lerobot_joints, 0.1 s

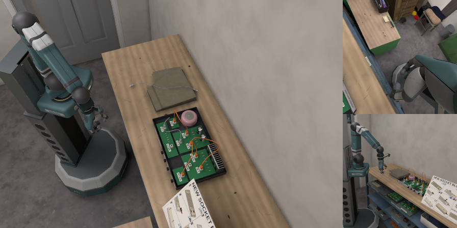R joints 28 -8 137 45 95, 363 -127 244, 39 47 -79, -39 -69 -61, 17, tips 17 24 106, 17 69 108, 7 43 74. Torso joints 649. Base. Camera 890 -706 1410, -16 53 -83, 96 30 0
{"j1.pos": 28.4, "j2.pos": -7.7, "j3.pos": 137.4, "j4.pos": 45.2, "j5.pos": 95.0, "grip.pos": 18, "thumb_x.pos": 17.2, "thumb_y.pos": 24.3, "thumb_z.pos": 106.2, "index_x.pos": 16.9, "index_y.pos": 69.3, "index_z.pos": 107.7, "middle_x.pos": 6.6, "middle_y.pos": 43.2, "middle_z.pos": 74.2, "t1.pos": 649.4, "forward.pos": 0.0, "left.pos": 0.0, "turn_left.pos": 0.0}

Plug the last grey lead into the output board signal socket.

{"j1.pos": 18.4, "j2.pos": -7.8, "j3.pos": 136.7, "j4.pos": 52.7, "j5.pos": 99.5, "grip.pos": 18, "thumb_x.pos": 17.2, "thumb_y.pos": 23.7, "thumb_z.pos": 107.0, "index_x.pos": 17.1, "index_y.pos": 70.1, "index_z.pos": 107.6, "middle_x.pos": 6.7, "middle_y.pos": 43.2, "middle_z.pos": 74.3, "t1.pos": 649.4, "forward.pos": 0.0, "left.pos": 0.0, "turn_left.pos": 0.0}
